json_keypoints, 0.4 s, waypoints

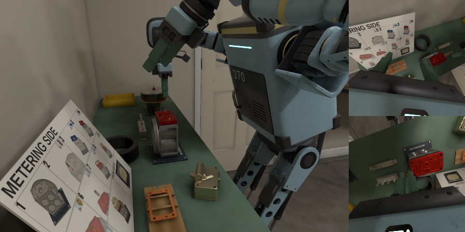R 410 -47 1061, -1 0 -100, 4 100 0, 10. L 471 274 1217, 55 -35 -76, -54 -84 0, 75. Base. Camera 535 779 1276, -18 -92 -35, -98 20 -3
{"right": {"points": [410.4, -47.5, 1180.9, 409.1, -62.0, 1060.9, 410.2, -32.4, 1060.9]}, "left": {"points": [405.6, 316.3, 1308.5, 445.5, 234.6, 1217.0, 496.8, 314.1, 1217.3]}, "base": [0.0, 0.0, 0.000]}

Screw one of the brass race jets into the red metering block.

{"right": {"points": [407.5, 26.8, 1167.2, 412.6, 18.9, 1047.2, 401.5, 35.5, 1047.3]}, "left": {"points": [405.7, 316.7, 1308.5, 445.6, 234.9, 1217.1, 497.0, 314.3, 1217.4]}, "base": [0.1, 0.0, 0.000]}
